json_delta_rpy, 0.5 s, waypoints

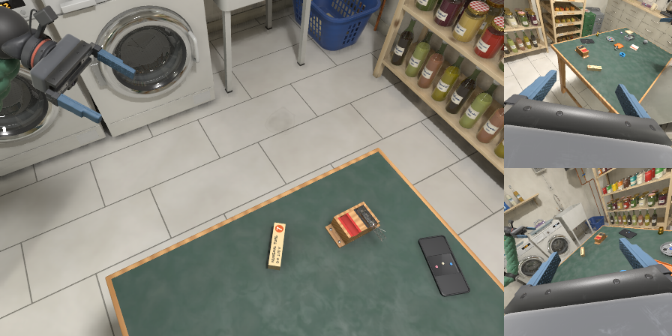R 767 -385 1058, 66 74 -17, 71 -68 -20, 110. L 774 364 1040, 56 -72 -40, -79 -61 0, 110. Camera 729 -186 1521, 30 46 -83, 84 -54 0

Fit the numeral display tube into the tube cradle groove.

{"right": {"position": {"x": -0.4, "y": -0.3, "z": -0.3}, "rotation": {"roll": 0.0, "pitch": -0.1, "yaw": 0.0}}, "left": {"position": {"x": 81.6, "y": -84.9, "z": -32.1}, "rotation": {"roll": 10.8, "pitch": 0.3, "yaw": -8.3}, "grip": 0.91}}
